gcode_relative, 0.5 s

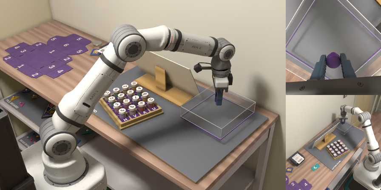R 633 -266 119, 0 0 -100, 76 65 0, 28. Base. Camera -397 -885 996, 57 58 -58, 68 -73 -5

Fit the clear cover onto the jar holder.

G91 G1 X-107.0 Y-5.1 Z39.0 A0.0 B-0.2 C0.6 S18.4
